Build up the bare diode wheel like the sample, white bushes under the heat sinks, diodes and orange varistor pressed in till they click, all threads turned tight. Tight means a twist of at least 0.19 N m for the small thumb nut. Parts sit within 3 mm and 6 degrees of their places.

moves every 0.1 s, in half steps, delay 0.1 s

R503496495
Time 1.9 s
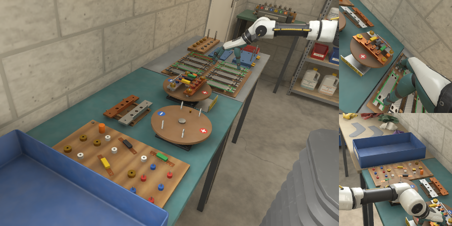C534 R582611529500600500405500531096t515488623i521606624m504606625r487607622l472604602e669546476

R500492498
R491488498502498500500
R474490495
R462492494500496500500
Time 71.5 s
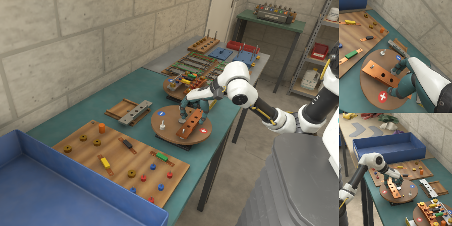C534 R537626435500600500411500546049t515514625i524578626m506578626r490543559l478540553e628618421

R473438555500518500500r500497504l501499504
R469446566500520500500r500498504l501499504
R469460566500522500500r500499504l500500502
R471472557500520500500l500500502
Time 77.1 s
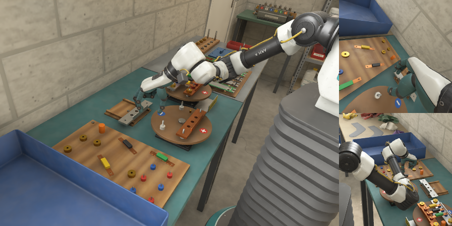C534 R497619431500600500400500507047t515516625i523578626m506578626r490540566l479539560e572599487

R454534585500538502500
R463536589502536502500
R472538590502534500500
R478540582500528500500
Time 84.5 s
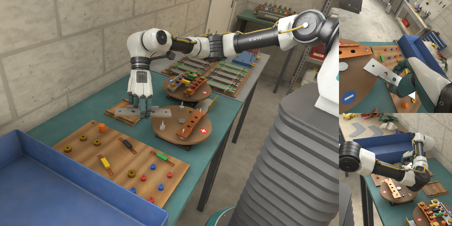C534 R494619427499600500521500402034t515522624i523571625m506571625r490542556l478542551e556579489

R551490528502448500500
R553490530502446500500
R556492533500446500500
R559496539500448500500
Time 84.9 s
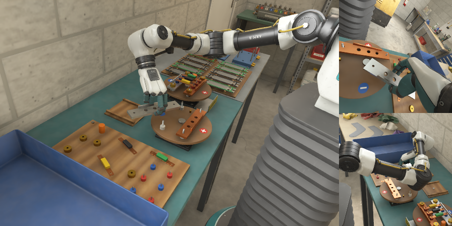C534 R504618433500600500556500417034t515522624i523571625m506571625r490542556l478542551e556577491

R562500542502448498500
R560504543502450498500
R546510533500464500500
R531514522500478500500
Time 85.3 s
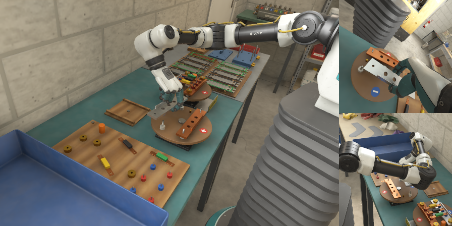C534 R516619441500600500583500444034t515522624i523571625m506571625r490542556l478542551e557570498

R516512509500488500500
R506506501
R502502500
hold
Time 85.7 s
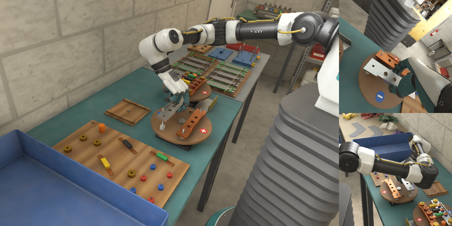C534 R520622444500600500589500454034t515522624i523571625m506571625r490542556l478542551e558567501

R502496500
hold
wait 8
R502498500502500500500
R502502500
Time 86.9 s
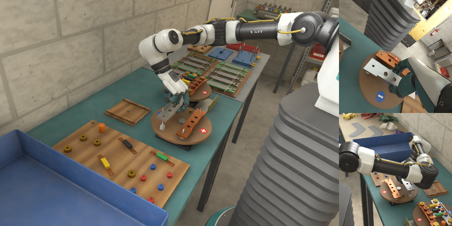C534 R520622444500600500588500453034t515522624i523571625m506571625r490542556l478542551e558568501

R502506500502500500500
R502504500
R502504498
R502502498
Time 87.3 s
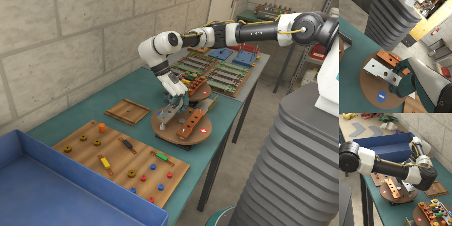C534 R520624444500600501588500453034t515522624i523571625m506571625r490542556l478542551e559570500

R504502499
R504504499
R502506500
R502508500
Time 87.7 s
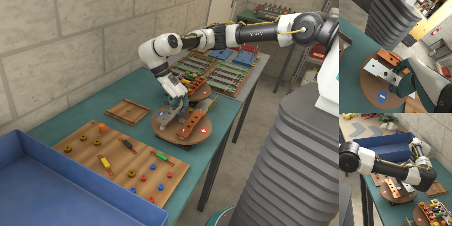C534 R520625444500600501588500453034t515522624i523571625m506571625r490542556l478542551e559571500

R502508500
R502508500
R502506498
R502506498
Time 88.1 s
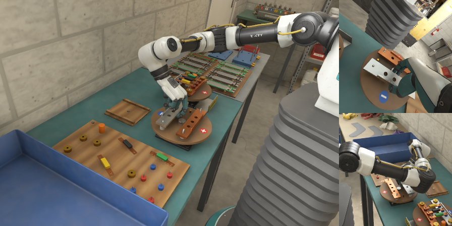C534 R520628444500600501588500453034t515522624i523571625m506571625r490542556l478542551e560574499

R502506500
R502506500
R504506499
hold
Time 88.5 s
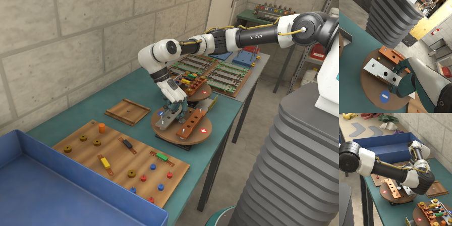C534 R520630444500600501588500453034t515522624i523571625m506571625r490542556l478542551e560576498

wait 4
Rt501517496i499491498m500492497
R502494498t500502500i500499500m500499500
R502492498t500498500i500502500m500502500
R502488500t500497500i500504500m500504500
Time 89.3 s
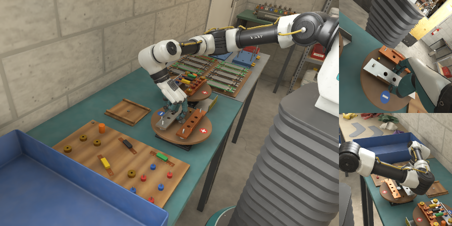C534 R520630444500600501588500453035t515521624i524571626m506572625r490542556l478542551e560576498

R502480500t500494500i500507500m500507500r500499502l500499501
R504472497498502500500i500505500r500499504l500499504
R504458481498506500500t500498500i500502500m500502500l501498506
R507448464500512500500r500499506
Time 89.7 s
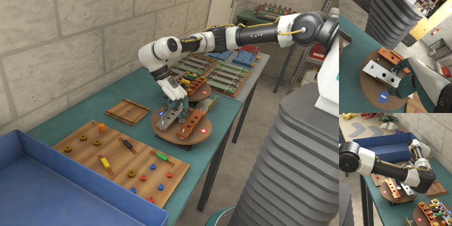C534 R520628444500600501588500453046t515516625i524577626m506577626r490542557l478541551e560573499

R509446443500522500500
R510454431500530500500r500499505l500500502
R510464431500534500500r500500502
R510472439498532500500r500500502l500500502
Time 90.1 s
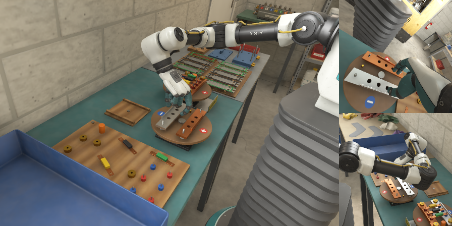C534 R522617434500600501581500441047t515515624i524578626m506578626r490540564l478539557e558571498

R507480456498526500500
R506488472500518500500l501500501
R503494487
hold
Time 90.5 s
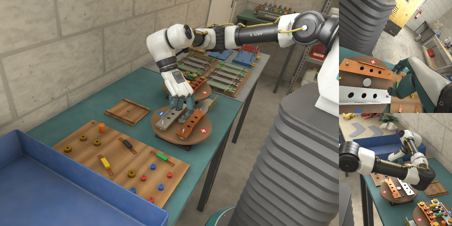C534 R523613424500600500568500427047t515515624i524578626m506578626r490540566l478539559e557573497

R502496498498500500500
hold
R502498500500500500500
hold
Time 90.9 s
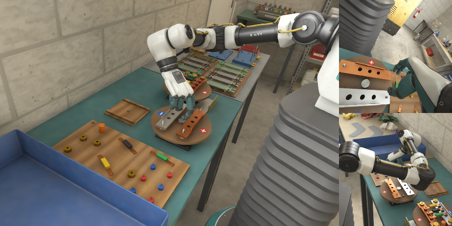C534 R523613424500600500567500426047t515515624i524578626m506578626r490540566l479539559e557572497

hold
hold
Rt500498501i499504501m500495498
Rt500489501i497513501m499479487
Rt500480500i494522500m499472472
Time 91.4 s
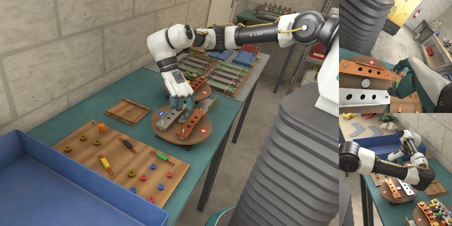C534 R523613424500600500567500426049t515514625i523581626m506574624r490540566l479539559e557573497

Rt501477498i494522497m500474459
Rt501483497i495513496m501487465
Rm501496480
Rt500497499m500500492
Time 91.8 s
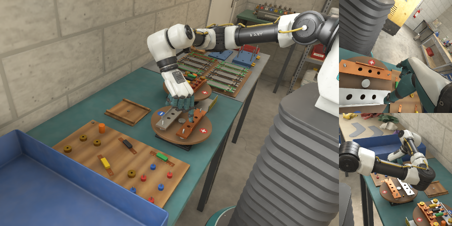C534 R523613424500600500567500426068t515489623i516602625m506544579r490540566l479539559e557573497

hold
Rm500500499
hold
B501501498
B507504491
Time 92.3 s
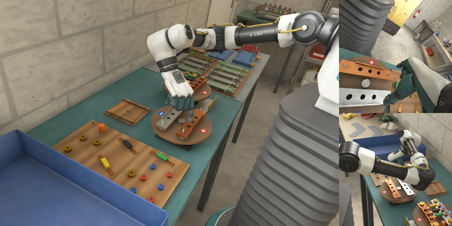C534 R523613424500600500567500426070t515487623i515602625m506544574r490540566l479539559e557573497

B517509481
B528514469
B536518460
B543521453
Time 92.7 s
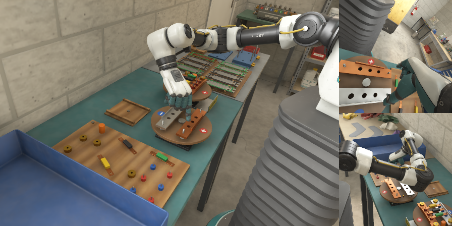C534 R521613425500600500562500422070t515487623i515602625m506544574r490540566l479539559e559573494

B547522448
B549523445
B548523446
B544521450
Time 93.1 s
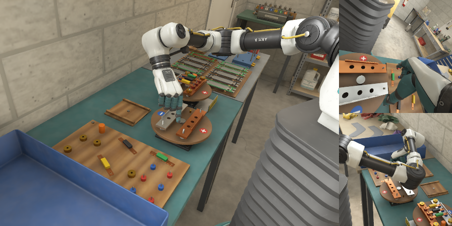C534 R514613423500600500549500413070t515487623i515602625m506544574r490540566l479539559e563573488

B539518456
B531515465
R505496503 B522511475
B512506486
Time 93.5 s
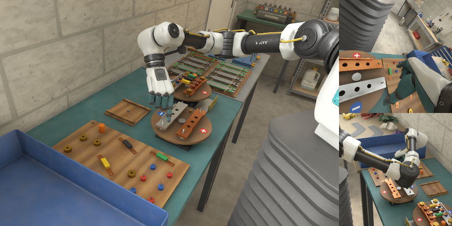C534 R508613424500600500538500408070t515487623i515602625m506544574r490540566l479539559e566572482

B506504492
B508510486
B518520473
B529530459
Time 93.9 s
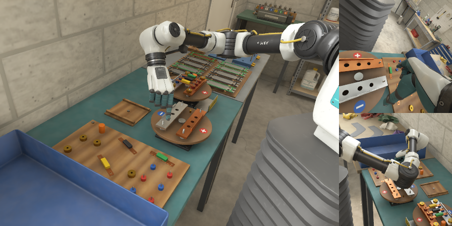C534 R509613426500600499534499406070t515487623i515602625m506544574r490540566l479539559e568572480

B537538449
B542543442
B544545439
B542542441
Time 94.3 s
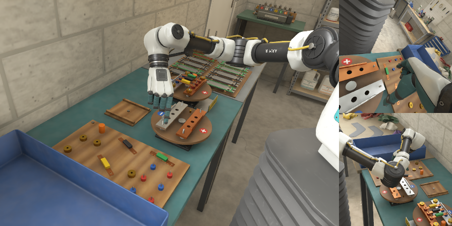C534 R509613420500600500520500402070t515487623i515602625m506544574r490540566l479539559e574574468

B538537447
B531531456
B521522469
B511511483
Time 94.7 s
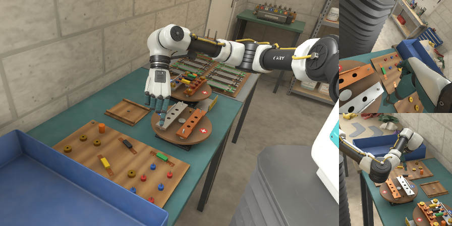C534 R507613418500600500505500400070t515487623i515602625m506544574r490540566l479539559e581572454

B505507491
B505513486
B510526471
B516539457
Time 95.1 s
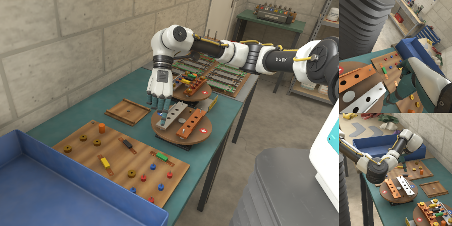C534 R510614420500600499500499400070t515487623i515602625m506544574r490540566l479539559e583572450

B521550447
B525556441
B526557438
B525554440
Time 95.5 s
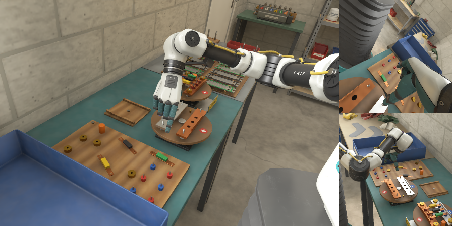C534 R516612409500600500485500401070t515487623i515602625m506544574r490540566l479539559e593573432

B522548446
B518539455
B512528468
B506514483
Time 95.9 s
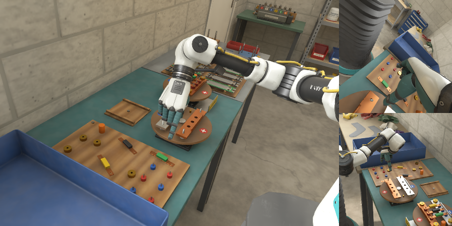C534 R520613403500600500470500405070t515487623i515602625m506544574r490540566l479539559e600572412

hold
hold
hold
hold
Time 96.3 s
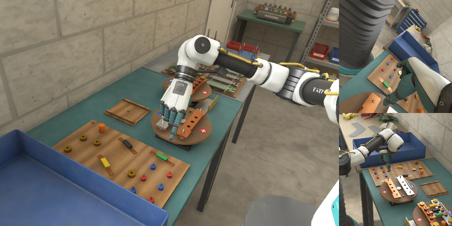C534 R521613403500600500468500405070t515487623i515602625m506544574r490540566l479539559e602572408

hold
hold
hold
hold
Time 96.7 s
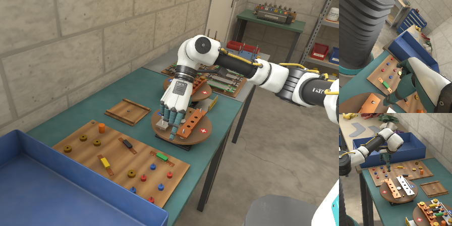C534 R520613402500600500468500405070t515487623i515602625m506544574r490540566l479539559e601573408

hold
hold
R499496496
R498498492t500515502i500491501
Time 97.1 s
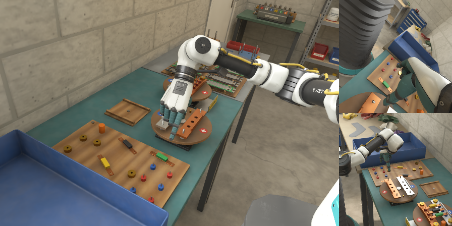C534 R521613403500600500468500405070t515487623i515602625m506544574r490540566l479539559e601573408

R498506488t500517502i500488501
R497520478t500515501
R496536460t500510500i500497498
R495552446t500511500i500494499
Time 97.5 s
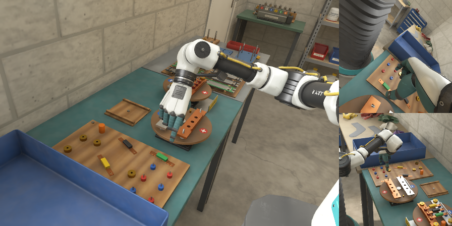C534 R520616399500600500468500405047t515505625i515590626m506544574r490540566l479539559e601575407

R494562440t500512500i500490500
R492564440500498500500t500510500i500489500
R493562446t500509500i500489500
R496552460t500508500i500488500
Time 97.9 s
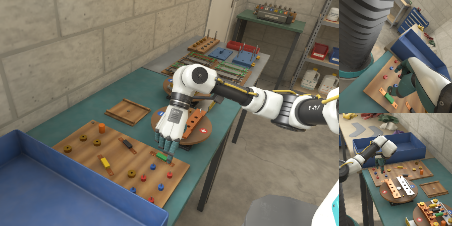C534 R519629388500600500469500405028t515518625i515579626m506544574r490540566l479539559e600589399

R499540476
R500526488t500506498i500492498m500500499r500500499
R499516494t500502499i500496499m500500501r501500500
R500506498t500507498i500492498m500499500r500500499
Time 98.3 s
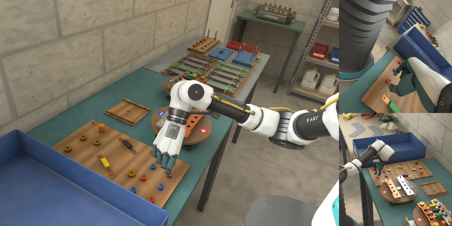C534 R518638383500600500469500405014t515526624i516567625m506544574r490540566l479539559e599599391

Rt501516496i502483496m500500497r500500497l500500498
R500498498t502525491i504475490m500500497
Rt499496501i499504501m500500501r500500501l500500501
Rt499488504i498515505m500500502
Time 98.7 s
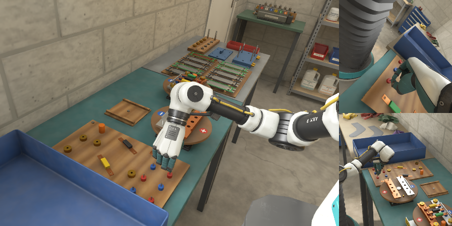C534 R518638383500600500469500405000t516540620i517551621m506543571r490540563l479539557e599600391

Rm500500502
hold
hold
hold
hold
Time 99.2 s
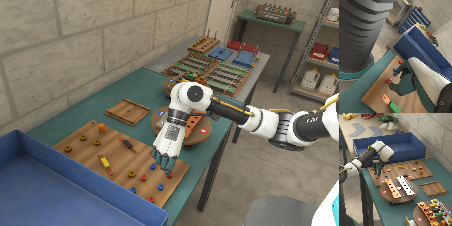C534 R518638383500600500469500405011t515528624i516565626m506543574r490540566l479539560e599600390

hold
R502510498
R504520497
R503522495
R500518498
R500512498
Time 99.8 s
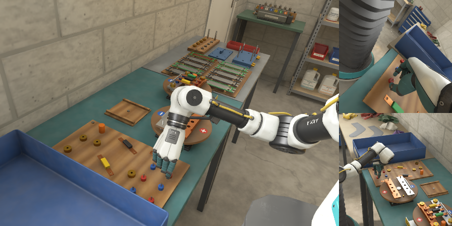C534 R519642383500600500469500405011t515528624i516565626m506543574r490540566l479539560e599601389

R500506498
R500502498
hold
hold
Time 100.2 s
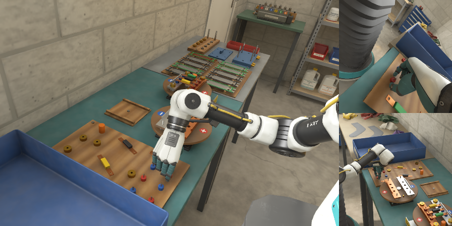C534 R519644383500600500469500405011t515528624i516565626m506543574r490540566l479539560e599603387

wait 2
Ri499501499
R500498500
hold
R500498498
Ri500500501
hold
Rt500505500i500496500
R500500498i501495500
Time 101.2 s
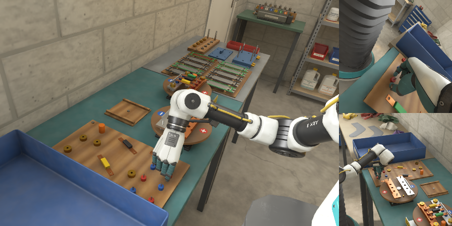C534 R519644383500600500469500405011t515528624i515566626m506543574r490540566l479539560e599603387

R500500498i501495500
Rt500499500i501495500
Rt500499500i500494500
Ri500494500
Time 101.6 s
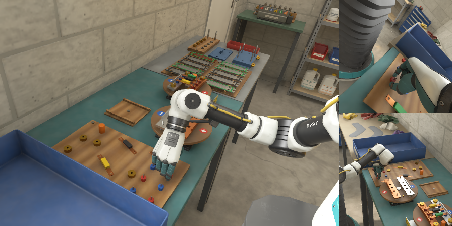C534 R519644383500600500469500405006t515531624i516561626m506543574r490540566l479539560e599603387

Ri501493500
Rt500505499i501494498
Rt501513496i502488495m500500498r500500498l500500498
Rt502520494i503483492m500500497r500500497l501500497
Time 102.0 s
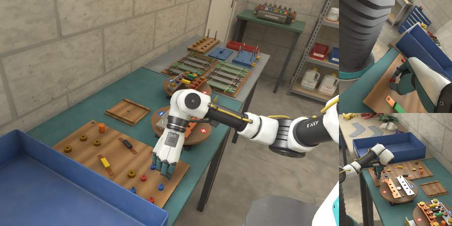C534 R519644383500600499469499405005t515530625i516558626m506543574r490540566l479539559e599603387

Rt502520493i503482492m500500497r500500497
Rt502519494m500500497r500500497l501501497
Rm500500497r500500497
Ri503481493m500500497r500500497l500500498
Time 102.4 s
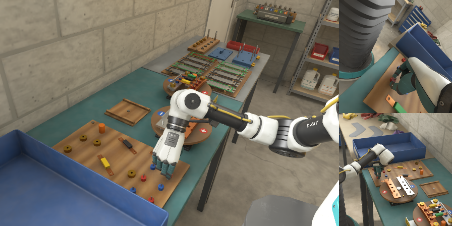C534 R519644383500600500469500405004t515532624i516558625m506544570r490540562l479540556e599603387

Rm500500497r500500497l500500498
R500494498
R500484498m500500497r500501498l500501498
R500462508
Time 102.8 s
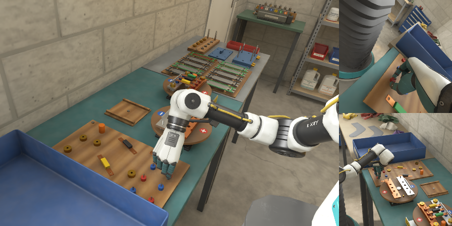C534 R519644383500600500469500405004t515532624i516558626m506544567r490540559l479540553e599603387

R499438523m500500497r500501498l500501498
R497428546
R499432566
R503442581m500501499r499502499
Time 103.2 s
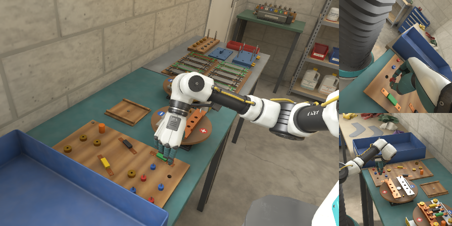C534 R519632390500600500469500405004t515532624i516558626m507544564r490541557l478541551e599594396

R508450590
R515460591
R523466591
R531470592
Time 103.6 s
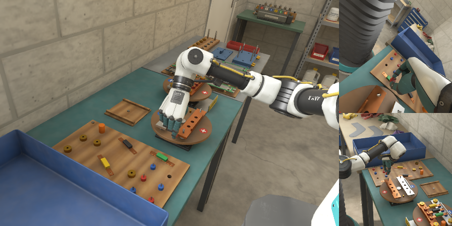C534 R521623409500600500469500405004t515532624i516558626m507545563r490543556l478541551e599581404

R539474590
R547482588
R554488583
R557496576
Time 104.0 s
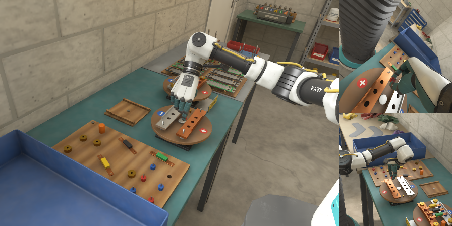C534 R530618428500600499469499405004t515532624i516558626m507545563r490543556l478541551e599572408

R557504566
R544514546
R528520527
R514518509
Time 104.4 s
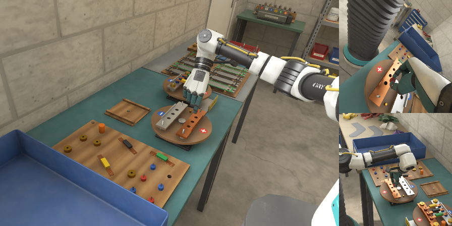C534 R540621441500600499469499405004t515532624i516558626m507545563r490543556l478541551e600568410

R504512501
hold
R499500496
hold
